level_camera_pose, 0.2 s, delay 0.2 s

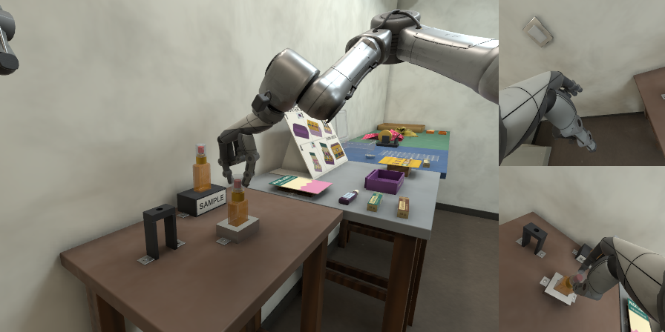R -26 165 563, 0 100 1, -81 0 59, 12, tips 15 29 134, 17 67 135, 7 49 68, -11 46 60. L -209 -26 196, 0 100 0, 98 0 -20, 104, tips 9 10 133, 25 -112 135, 6 -113 135, -11 -113 131. Camera 292, 0 24 97, 100 -1 0
R494541391500600501419500559012t500500500i500500500m500500500r500500500 L448493299500600500598500480104t500500500i500500500m500500500r500500500

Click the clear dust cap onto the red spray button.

R494540391500600501419500559000t502517495i503483494
